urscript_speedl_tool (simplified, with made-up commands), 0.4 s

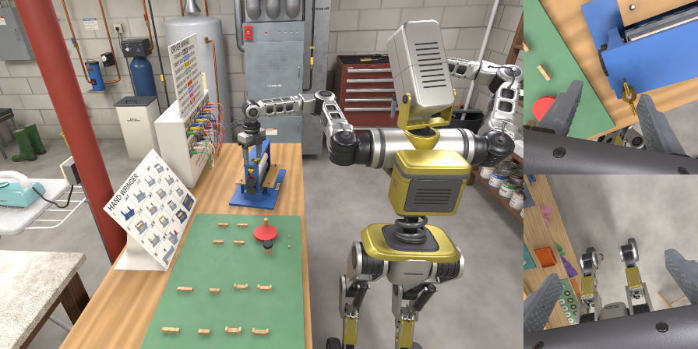R 577 472 1251, 0 100 0, 100 0 -8, 110. L -60 606 1164, -2 100 0, 70 2 71, 59. Base. Camera 833, -2 50 86, 100 4 0

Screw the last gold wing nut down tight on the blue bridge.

right: speedl(in_tool([0.000, 0.000, 0.000, 0.00, 0.00, 0.00]), a=5)
right: rq_move(0)
left: speedl(in_tool([-0.039, -0.052, 0.003, -0.01, 0.00, -0.48]), a=5)
left: rq_move(119)
set_base([0.000, 0.000, 0.000])
